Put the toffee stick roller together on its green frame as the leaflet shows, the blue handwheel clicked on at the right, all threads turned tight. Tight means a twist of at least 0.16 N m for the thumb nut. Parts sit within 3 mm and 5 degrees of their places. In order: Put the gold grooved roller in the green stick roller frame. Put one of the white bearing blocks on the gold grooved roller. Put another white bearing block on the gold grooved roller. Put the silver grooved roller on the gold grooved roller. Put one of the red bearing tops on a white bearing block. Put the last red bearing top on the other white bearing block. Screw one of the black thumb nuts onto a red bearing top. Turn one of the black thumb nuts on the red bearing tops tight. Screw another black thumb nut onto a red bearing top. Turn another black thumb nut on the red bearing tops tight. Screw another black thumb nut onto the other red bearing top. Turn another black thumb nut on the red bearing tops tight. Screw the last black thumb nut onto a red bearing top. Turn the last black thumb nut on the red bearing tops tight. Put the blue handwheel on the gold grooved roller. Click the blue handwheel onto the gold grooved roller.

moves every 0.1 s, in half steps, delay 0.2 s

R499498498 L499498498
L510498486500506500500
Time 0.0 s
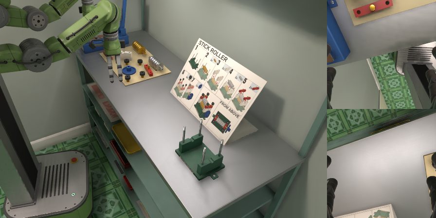C539 R448655507500600500477500597126t518426647i518574647m482574647r482426647e387616465 L402655608500600500523500403126t518574647i518426647m482426647r482574647e351618556

L528498468500514500500e507506497
L543500449500522500500e510510494
L551500434500528500500e509504490
L550498426500530500500e509500488
Re500498500 L547498423500530500500e509502488
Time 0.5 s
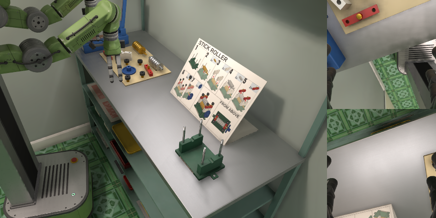C539 R447655507500600500477500597126t518426647i518574647m482574647r482426647e387616466 L409655600500600500511500401126t518574647i518426647m482426647r482574647e352619556

L542498428499528498500
L534498434499524498500
L519498453498516500500
R498500500 L507498479498508500500
hold
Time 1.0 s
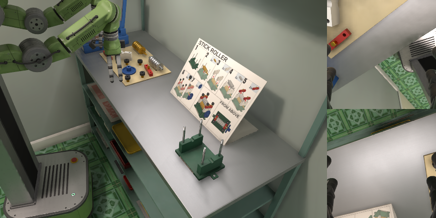C539 R448655506500600500477500597126t518426647i518574647m482574647r482426647e387616465 L420655582500600501486501401126t518574647i518426647m482426647r482574647e354620552

hold
hold
hold
hold
L496498499
hold
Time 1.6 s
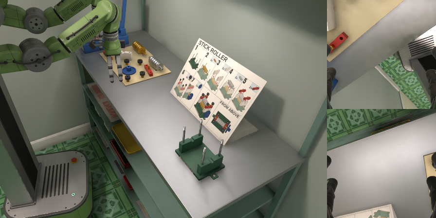C539 R448655507500600500477500597126t518426647i518574647m482574647r482426647e387616466 L421655581500600500484500401126t518574647i518426647m482426647r482574647e354619552

hold
hold
B500500503
B501498510
B503496521
B505495532
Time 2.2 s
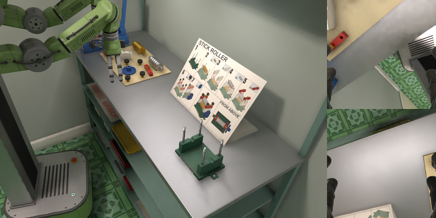C539 R447655507500600500477500597126t518426647i518574647m482574647r482426647e387616466 L420655581500600500484500401126t518574647i518426647m482426647r482574647e354619552

B506494542
B507493551
B508491559
L497498497 B509490565
B509489571
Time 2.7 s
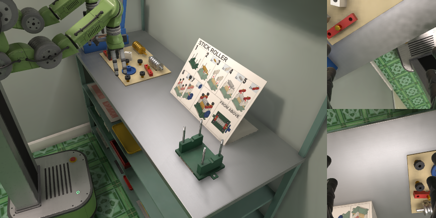C539 R448655522500600500463500593126t518426647i518574647m482574647r482426647e393616471 L410655591500600500499500400126t518574647i518426647m482426647r482574647e350619552

B510489576
B511489579
B512488581
B511488581
B511488579
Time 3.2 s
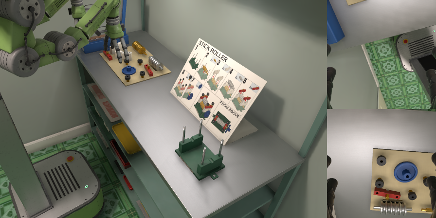C539 R443655548500600500439500579126t518426647i518574647m482574647r482426647e404616484 L387655603500600500527500404126t518574647i518426647m482426647r482574647e340619550

B511489576
B510490572
B509490567
B508491560
B507492552
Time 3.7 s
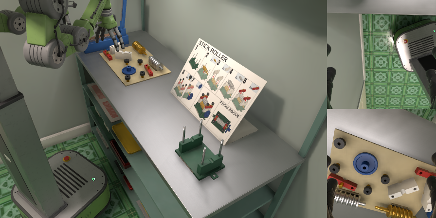C539 R431655573500600500419500558126t518426647i518574647m482574647r482426647e411616500 L362655610500600500553500415126t518574647i518426647m482426647r482574647e331619546

B505494543
B504495533
B503496523
B502498512
hold
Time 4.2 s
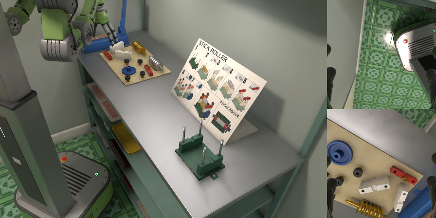C539 R420655585500600500410500544126t518426647i518574647m482574647r482426647e413616511 L346655611500600500566500425126t518574647i518426647m482426647r482574647e326619542

hold
hold
hold
R500508498e500510502 L500508498e500510502
R500524498e500524502 L500524498e500524502
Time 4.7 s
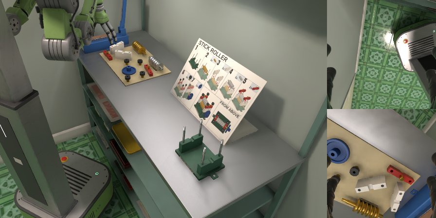C539 R419655586500600500410500543126t518426647i518574647m482574647r482426647e413616513 L345655611500600500567500426126t518574647i518426647m482426647r482574647e326619541

R500540498e500538500 L500540498e500540500
R500550498e500548500 L500548498e500550500
R500552498e500552500 L499552498e500552500
R500546498e500550500 L499548498e500548500
R499544498e500548500 L500546498e500546500
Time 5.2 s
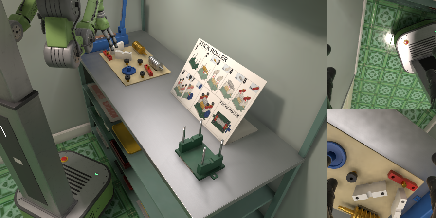C539 R419665586500600500410500543126t518426647i518574647m482574647r482426647e413623512 L345664611500600500567500426126t518574647i518426647m482426647r482574647e326627541

R499542498e500544502 L500540498e501542502
R500530498e501534504 L500528498e501534504
R500512498e500516502 Le501518504
hold
hold
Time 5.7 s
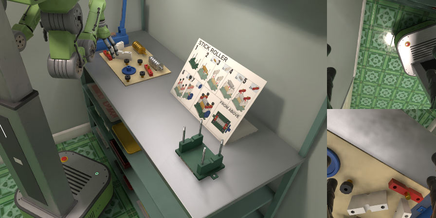C539 R419675586500600500410500543126t518426647i518574647m482574647r482426647e413636513 L345675611500600500567500426126t518574647i518426647m482426647r482574647e326639541

hold
hold
R518498519499490498500t500505500i500495500m500495500r500505500
R535498541499478496500t500511500i500489500m500489500r500511500
R551498563497468493500t500512500i500489500m500489500r500511500
R561496574498460489500t500510499i500489499m500489499r500511499
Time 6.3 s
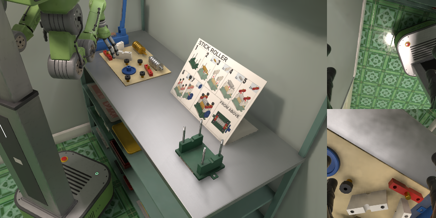C539 R421675587501600499409501540126t518427647i518573647m482573647r482427647e414635514 L345675611500600500567500426126t518574647i518426647m482426647r482574647e326639541

R567494580500456490500t500507500i500489500m500489500r500511500
R567494580502454490500t500505500i500489500m500489500r500511500
R569494582503454488500t500505500i500488500m500488500r500512500
R569494582503454486500t500506500i500489500m500489500r500511500
R569494580505454487500t500507500i500490500m500490500r500510500
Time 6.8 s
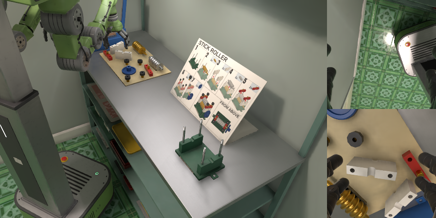C539 R437674607508600498400508505096t518443647i518554647m482554647r482446647e419629533 L345675611500600500567500426126t518574647i518426647m482426647r482574647e326639541

R567498580507454489500t500508500i500495500m500495500r500505500
R566504579507454489500t500509500i500496500m500496500r500504500
R563508572509458490500t500501500i500499500m500499500r500501500
R547520552508470494500t500507500i500484498m500484498r500516498
R528528531507482496500t500500499i500499500m500499500r500501500
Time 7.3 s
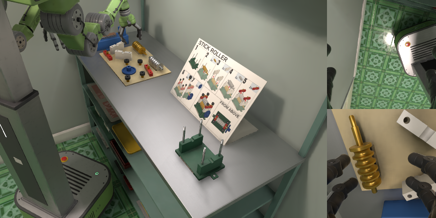C539 R455674629517598505408518465073t518453647i518542647m482543647r482457647e427620551 L345675611500600500567500426126t518574647i518426647m482426647r482574647e326639541

R511520513505492497500t500504500
Rt500502500
hold
hold
R500500498
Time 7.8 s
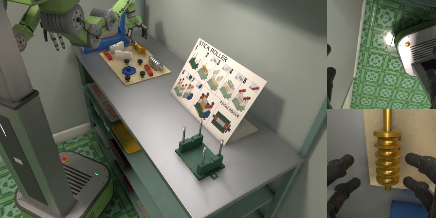C539 R462679638519598511415522451066t518458647i518540647m482540647r482460647e430619556 L345675611500600500567500426126t518574647i518426647m482426647r482574647e326639541

R500500498
R500510498
R500530500
R500546500
R500552500
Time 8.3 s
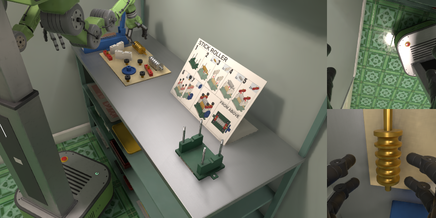C539 R462680638519597511415522452066t518459647i518540647m482541647r482459647e430619556 L345675611500600500567500426126t518574647i518426647m482426647r482574647e326639541

R499546498
R499532498
R499518496
hold
hold
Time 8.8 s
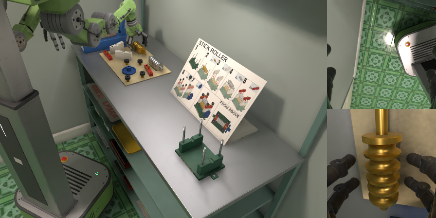C539 R462692638519597511415522452066t518459647i518541647m482541647r482459647e430623557 L345675611500600500567500426126t518574647i518426647m482426647r482574647e326639541

R500498498
hold
hold
hold
hold
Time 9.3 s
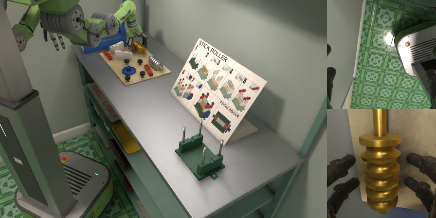C539 R462693638519597511415522452066t518459647i518541647m482541647r482459647e430624557 L345675611500600500567500426126t518574647i518426647m482426647r482574647e326639541

R499496496
hold
R499496496
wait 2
Rt500503500i500497500m500497500r500503500
Rt500505500i500495500m500495500r500505500
Rt500505500
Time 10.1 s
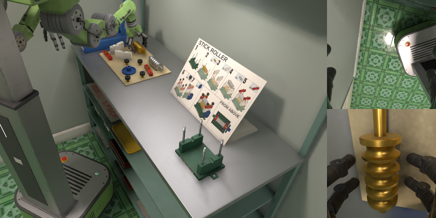C539 R462693638520597511415522452065t518459647i518541647m482541647r482459647e430624556 L345675611500600500567500426126t518574647i518426647m482426647r482574647e326639541

Rt500505500i500495500m500495500r500505500
Rt500505500i500495500m500495500r500505500
Rt500505500i500495500m500495500r500505500
Rt500505500i500495500m500495500r500505500
Rt500505500i500495500m500495500r500505500
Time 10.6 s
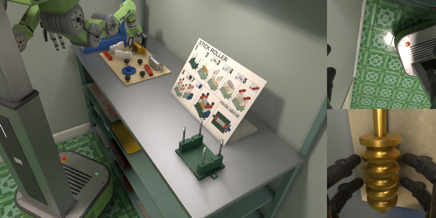C539 R462693638519597511415522452051t518467647i518534647m482534647r482466647e430624556 L345675611500600500567500426126t518574647i518426647m482426647r482574647e326639541

Rt500505500i500495500m500495500r500505500
Rt500505500i500494500m500494500r500506500
Rt500500499i500494500m500499500r500506500
Rt500507498i500490497m500489497r500510497
Rt500521492i500471488m500469488r500529488
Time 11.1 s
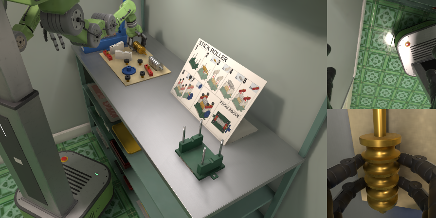C539 R462693638519597511415522452040t518472647i518528647m482529647r482472647e430624556 L345675611500600500567500426126t518574647i518426647m482426647r482574647e326639541

Rt500534485i500456475m500454475r500545475
Rt500535483i500454472m500453472r500547472
R499488498
R499478498m500456474r500545473
R500462498t501532483i500455473r500544473
R501450496
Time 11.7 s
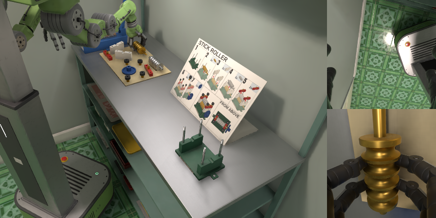C539 R462693638519597511415522452028t518478645i518522645m482522645r482478645e430624556 L345675611500600500567500426126t518574647i518426647m482426647r482574647e326639541

R499440496
R499440498
R499460498
hold
hold
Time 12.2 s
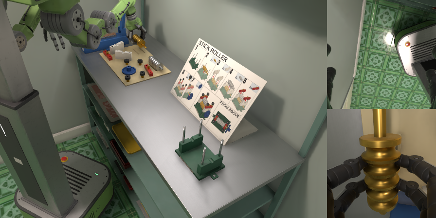C539 R462681638519597511415523452028t518478645i518522645m482522645r482478645e430620556 L345675611500600500567500426126t518574647i518426647m482426647r482574647e326639541

hold
R506486475
R514478448500500502500
R523482419497500505500 L499498496
R532488401496500507500
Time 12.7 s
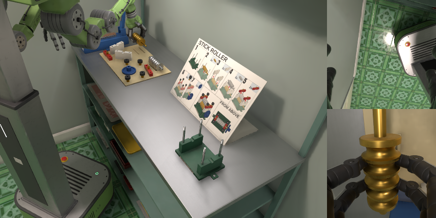C539 R463678636519597511415522452028t518478645i518522645m482522645r482478645e430621554 L345675611500600500567500426126t518574647i518426647m482426647r482574647e326639541

R534494393494500509500
R534498391494500509500
R534498393494500507500
R534498391494500507500
R532498390494500507500
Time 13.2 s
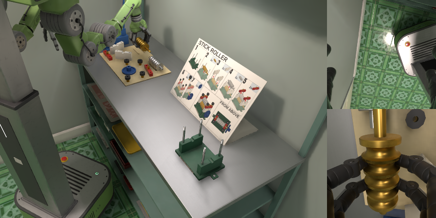C539 R470676612513599509414516451028t518478645i518522645m482522645r482478645e432629536 L345675611500600500567500426126t518574647i518426647m482426647r482574647e326639541

R532500390494500507500
R534500391495500505500
R536498391495500505500
R538498392495500505500e502512449
R541498395495500505500e504520456
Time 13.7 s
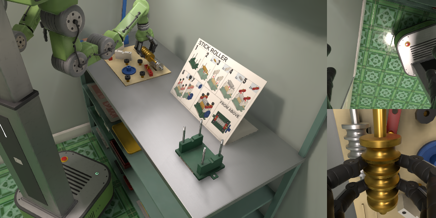C539 R479676583508599506414510450028t518478645i518522645m482522645r482478645e432633517 L345675611500600500567500426126t518574647i518426647m482426647r482574647e326639541

R543498395e505520460 Le501500502
R547498396495500503500e507508463
R551498397495500503500e511500470
R556496400497500503500e518502476 Le500498500
R560496403
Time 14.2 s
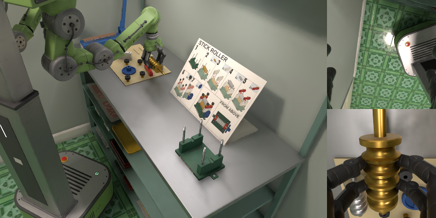C539 R490677555504600504414506450028t518478645i518522645m482522645r482478645e432638504 L345675611500600500567500426126t518574647i518426647m482426647r482574647e326639541

R563494406498500501500
R559490405
R554484404498500501500
R548480400e528488478
R542476399
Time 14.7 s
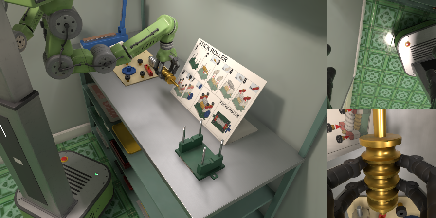C539 R506676530502600503414503450028t518478645i518522645m482522645r482478645e438636498 L345675611500600500567500426126t518574647i518426647m482426647r482574647e326639541

R537474398498500500500
R533470397e527480473
R529466396498500501500
R524464397
R522464398
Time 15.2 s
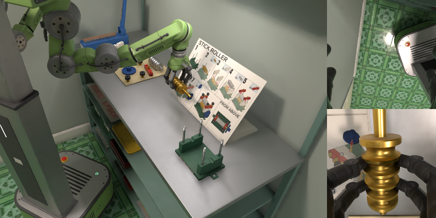C539 R518671503500600502414501450028t518478645i518522645m482522645r482478645e445632490 L345675611500600500567500426126t518574647i518426647m482426647r482574647e326639541

R521464396
R521462396
R521462396
R521464396
R518466397
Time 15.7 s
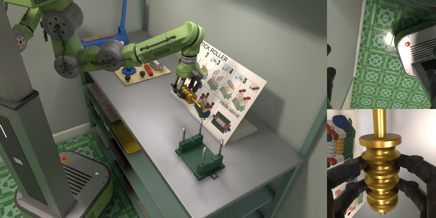C539 R524662475499600502414500450028t518478645i518522645m482522645r482478645e452623481 L345675611500600500567500426126t518574647i518426647m482426647r482574647e326639541

R519464395
R521464396
R521470394
R519480394
R517508401
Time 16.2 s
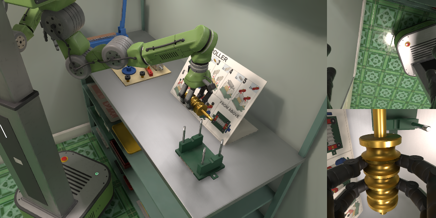C539 R530654447499600502414500450028t518478645i518522645m482522645r482478645e461613469 L345675611500600500567500426126t518574647i518426647m482426647r482574647e326639541

R516538413497502497500
R510568441
R505586470
R500582490
R498560500
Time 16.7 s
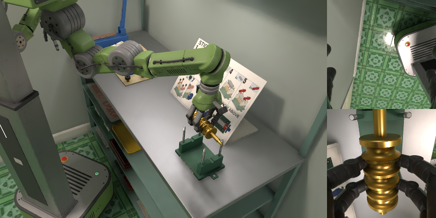C539 R535660423499600501413500450028t518478645i518522645m482522645r482478645e468614456 L345675610500600500567500426126t518574647i518426647m482426647r482574647e326639541

R497532503e497516503
Re499502504
hold
hold
hold
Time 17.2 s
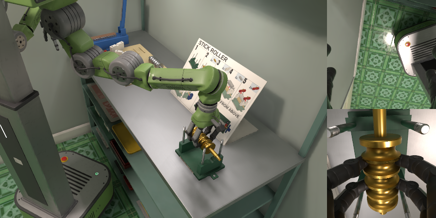C539 R536674421500600501413500450028t518478645i518522645m482522645r482478645e468622456 L345675611500600500567500426126t518574647i518426647m482426647r482574647e326639541

hold
R497496503
hold
R497496503
hold
hold
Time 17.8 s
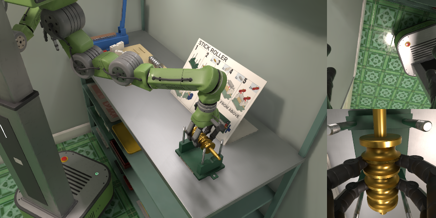C539 R536674422500600500413500450028t518478645i518522645m482522645r482478645e467622456 L345675610500600500567500426126t518574647i518426647m482426647r482574647e326639541

hold
R499512498500498500500
R499526498
R498528500
R498522500
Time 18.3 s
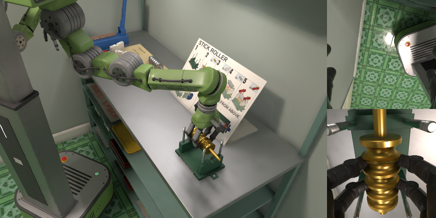C539 R536677422500600501414500450028t518478645i518522645m482522645r482478645e468623456 L345675611500600500567500426126t518574647i518426647m482426647r482574647e326639541

R498520500
R498522500
R496522499
R496520501
R498510500
